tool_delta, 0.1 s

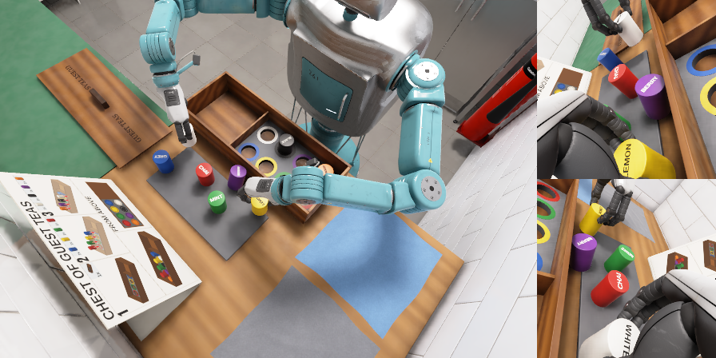R -211 728 505, 0 100 0, 22 0 -98, 40, tips 15 19 124, 21 73 125, 4 75 125. L 3 761 304, 0 100 0, 95 0 -30, 40, tips 15 -20 124, 21 -74 125, 4 -75 125. Base. Camera 844, 3 90 43, 100 -3 0

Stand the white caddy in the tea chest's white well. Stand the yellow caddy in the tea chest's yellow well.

R517500466500500500485t501516497i499490498m500493498 L500500490500500500485t500485497i499510498m500506499 B500500500
